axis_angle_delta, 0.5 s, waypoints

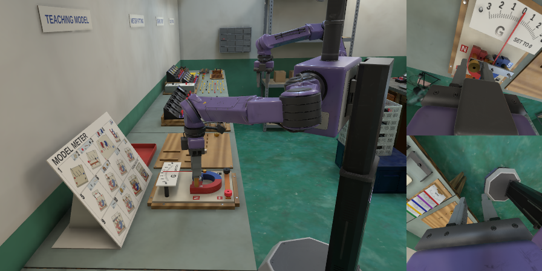R 420 -245 244, 0 0 -100, -97 -22 0, 35. L 317 502 101, 0 0 -100, 67 -74 0, 34. Base. Camera -219 1217 558, 54 -77 -35, -82 -57 -2

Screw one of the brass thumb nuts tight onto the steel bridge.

right position: 0.0 0.0 0.0; rotation: 0.42 0.90 0.14 0.1
left position: 0.0 0.0 0.0; rotation: 0.00 0.00 -1.00 10.7; gripper: 0.0
